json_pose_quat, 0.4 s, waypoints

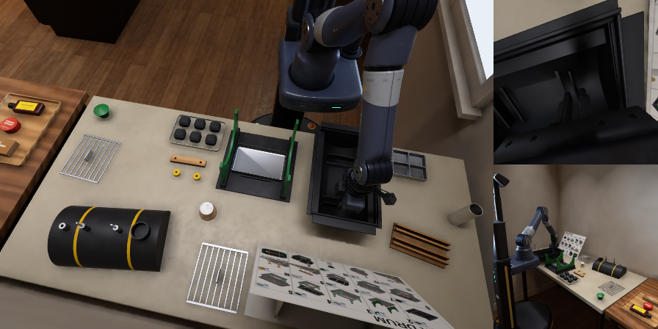R 512 75 825, -1 -1 -100, 99 -17 0, 16. Base. Camera 818 -218 1630, -47 0 -88, -3 100 1
{"arm": {"position": [0.512, 0.075, 0.825], "rotation": [0.001, 0.764, 0.646, -0.005], "gripper": 0.016}, "base": [0.000, 0.000, 0.000]}

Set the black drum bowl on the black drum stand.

{"arm": {"position": [0.512, 0.074, 0.796], "rotation": [0.002, 0.764, 0.646, -0.004]}}
